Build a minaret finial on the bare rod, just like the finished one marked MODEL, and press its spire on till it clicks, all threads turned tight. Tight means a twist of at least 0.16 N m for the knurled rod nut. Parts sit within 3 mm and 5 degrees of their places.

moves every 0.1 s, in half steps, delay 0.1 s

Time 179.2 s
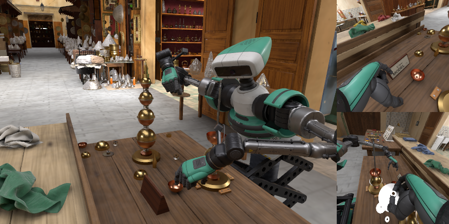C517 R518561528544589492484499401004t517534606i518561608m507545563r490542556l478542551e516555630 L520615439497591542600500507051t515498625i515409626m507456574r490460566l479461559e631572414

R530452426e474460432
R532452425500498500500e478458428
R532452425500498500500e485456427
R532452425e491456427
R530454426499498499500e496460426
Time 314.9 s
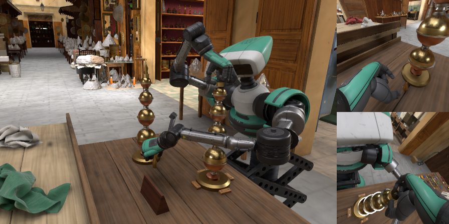C517 R550543482499600500594501466018t517523606i517570607m506543574r490540566l479539559e514543553 L486621500506582557599500490021t515479625i515428625m506457574r490460566l479461560e580576426

hold
hold
R503500500
hold
hold
R500498500
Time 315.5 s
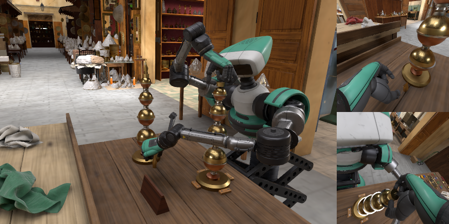C517 R550543482499600500594501466018t517523606i517570607m506543574r490540566l479539559e514543553 L486621500506582557599500490021t515479625i515428625m506457574r490460566l479461560e580576426

hold
R500498500500502500500t500505500i500496500
R499498501501504501500
R499498501501508501500i500495500
R500498500500514500500t500498500i500499500
R500498500499538501500t500500499i500498499r500500499
R499500501499572501500t501503498i501496498m500500497r500500497l500500497e478482562
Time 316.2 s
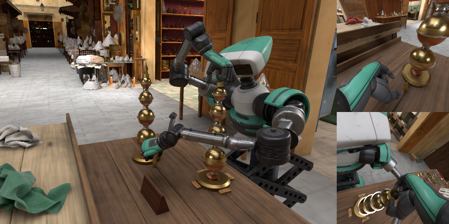C517 R550543482499600501592501460014t517526607i517567608m506543574r490540566l479539559e514543554 L486621500506582557599500490021t515479625i515428625m506457574r490460566l479461560e580576426

R499498504500594500500t501506498i501495498
R499498504500602500500m500500497r500500497e494458581
R501498504500604500500i501493498m500500497r500500497l501500498
R501498504497604500500t501505499m500500497l501501498e525436561
R501498504497602500500m500500497r500500497l501501498
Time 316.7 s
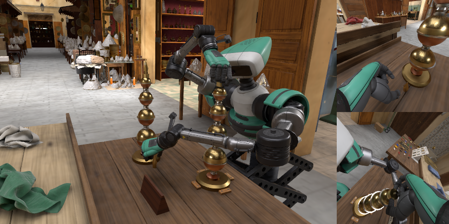C517 R549543482499600502534502406013t517527606i518567607m506543570r490540562l479539556e511534572 L486621500506582557599500490021t515479625i515428625m506457574r490460566l479461560e580577425

R501500504500604500500m500500497r500500497l500500498e541440515
R503500503501604501500m500500497l500500498e538458478
R503500503501604501500t500505498i501493497m500500497r500501497l500500498e535472453
R503500503501604501500
R504500501501604501500m500501498l500501499
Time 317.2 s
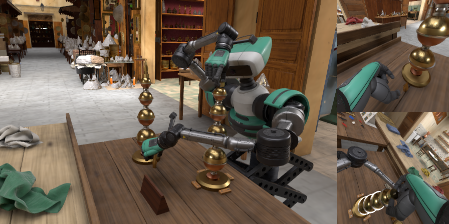C517 R549543483500600501443500418012t517527606i517566608m506543565r490540558l479540553e520521573 L486621500506582557599500490021t515479625i515428625m506457574r490460566l479461560e580577425

R504500501500596503500
R503500500500578503500m500501499r499501499l500501499
R503500500501552501500
R501500499501526501500
Rm500501500r500502499
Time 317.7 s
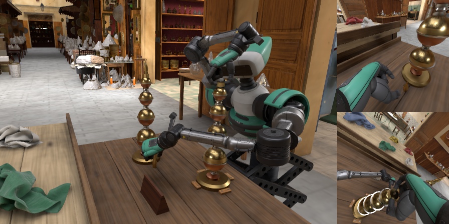C517 R549543483499600500402499482013t517527606i517566608m506544563r490542556l478542551e535513561 L486621500506582557599500490021t515479625i515428625m506457574r490460566l479461560e580577425

hold
R500500500
R500500500501496499500t501502499i501496499r500499500
R501500499501492499500t499500500i500499500m500499500
R501500499501470499500t500499500i500501500e483504517
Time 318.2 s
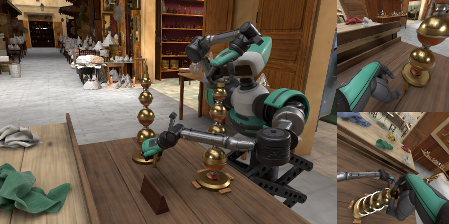C517 R549543483499600500402499483014t517527606i517566608m506545563r490543556l478542551e535513561 L486621500506582557599500490021t515479625i515428625m506457574r490460566l479461560e580577425

R501500499501432499500t500498500i500502500
R500500500500404500500t500497500i500502499
R497498500499396499500i500502500e425552545
R497498500499394499500
R500498500499394499500m500500502r500499502l500499501
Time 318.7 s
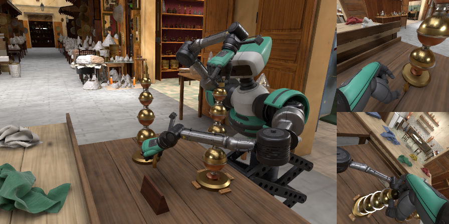C517 R549543482499600501431500428018t517524606i517569608m506544563r490542556l478542551e523520569 L486621500506582557599500490021t515479625i515428625m506457574r490460566l479461560e580577425

R500500500499396499500m500500506r500499506l500499503e446570506
R499500499500396500500m500498507r500499505l500499503
R500498497500394500500m500499507l501499505
R501500499499394499500m500500505r500500502
R501500499500394497500r500500502l500500503e497550443
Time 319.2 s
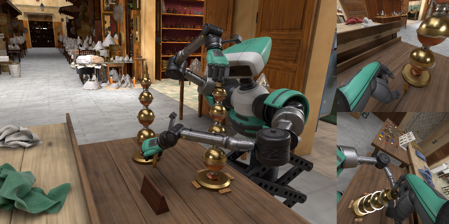C517 R549543482498600501531502405017t517524606i517570608m506543571r490541561l479540556e509542566 L486621500506582557599500490021t515479625i515428625m506457574r490460566l479461560e580577425

R501500499500394500500m500501502r500500502l500500502e512526442
R501500499500404500500m500500501r500500502l500500502e522502446
R501500499500420500500m500500501r500500502e525486460
R501500499500446500500r500500502
R503498500500476500500
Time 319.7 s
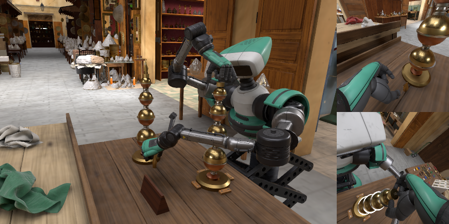C517 R549543482498600500590502456018t517524606i517570608m506544574r490541564l478540559e513544555 L486621500506582557599500490021t515479625i515428625m506457574r490460566l479461560e580577425

Rl500499501
hold
hold
hold
R501498501500502500500t501503500i500497500
